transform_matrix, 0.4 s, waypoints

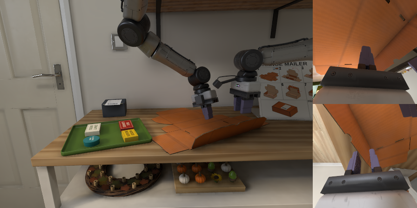R 231 -78 106, 0 0 -100, 98 19 0, 26. L 316 19 51, -28 -20 -94, -65 -67 35, 0. Base. Camera -381 241 288, 97 0 -25, -1 -100 -3
right matrix: -0.194 0.981 0.004 0.231 0.981 0.194 0.004 -0.078 0.003 0.004 -1.000 0.106; gripper: 0.026
left matrix: 0.703 -0.652 -0.285 0.316 -0.709 -0.675 -0.205 0.019 -0.059 0.346 -0.937 0.051; gripper: 0.000
base: 0.000 0.000 0.000

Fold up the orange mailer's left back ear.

right matrix: 0.297 0.955 0.001 0.270 0.955 -0.297 0.002 -0.060 0.003 0.000 -1.000 0.104; gripper: 0.070
left matrix: 0.958 -0.250 -0.141 0.302 -0.273 -0.947 -0.171 0.088 -0.091 0.203 -0.975 0.054
